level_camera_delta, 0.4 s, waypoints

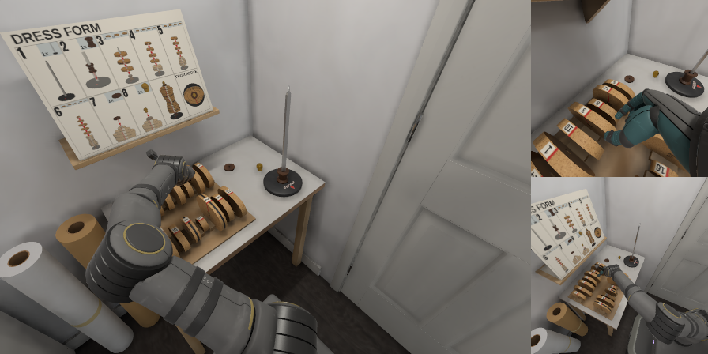R -293 570 606, -60 77 21, 60 26 76, 15, tips 12 20 105, 13 59 106, 5 36 63. Base. Camera 717, 0 67 74, 100 0 0

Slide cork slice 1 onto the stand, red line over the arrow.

R404512483527519486501t500500500i500500500m500500500 B500500500
